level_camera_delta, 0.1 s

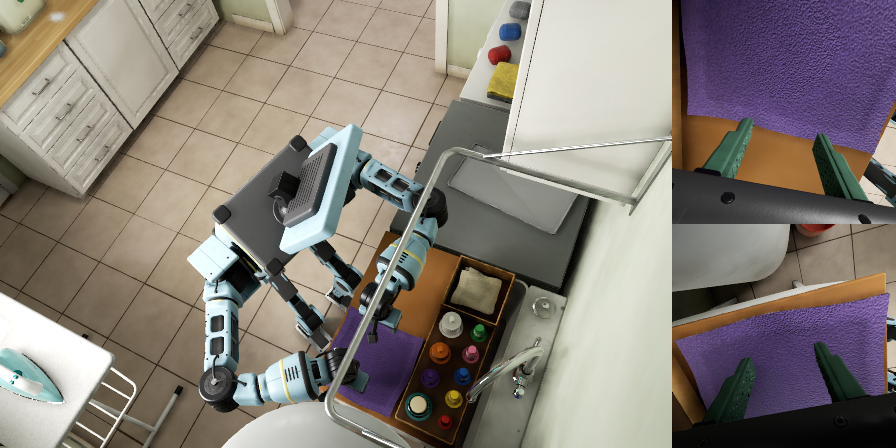R -195 1519 322, 1 100 0, -89 0 47, 60. L -99 1512 489, 0 100 -1, -89 1 46, 61. Base. Camera 1596, -14 87 48, 99 16 0

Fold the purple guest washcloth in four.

R499517500500500501500 L492522494500500500500 B500500500
